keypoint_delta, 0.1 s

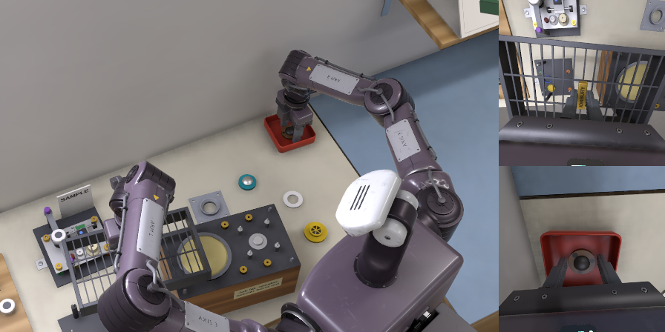R 229 1785 1382, 0 100 0, 50 0 -87, 52. L -140 1557 864, 0 100 0, 94 0 34, 14. Base. Camera 1802, 5 82 58, 100 -7 0

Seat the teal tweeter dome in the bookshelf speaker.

R500499499 L500499500487499495514499505 B500500500
